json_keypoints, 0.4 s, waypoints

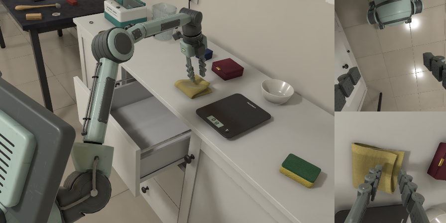R 378 -791 863, 0 -27 -96, -6 -96 27, 33. L 328 -63 1041, 0 0 -100, 0 100 0, 116. Camera -381 -66 1490, 62 -49 -62, -58 -81 6
{"right": {"points": [377.6, -758.4, 978.2, 379.6, -765.5, 855.6, 376.5, -816.6, 870.0]}, "left": {"points": [328.2, -62.5, 1161.3, 328.1, 5.4, 1041.2, 328.2, -130.6, 1041.4]}}

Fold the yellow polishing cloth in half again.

{"right": {"points": [368.3, -757.4, 1003.7, 393.5, -768.6, 883.6, 366.1, -816.3, 895.5]}, "left": {"points": [327.8, -62.3, 1161.5, 327.7, 5.5, 1041.4, 327.8, -130.5, 1041.6]}}
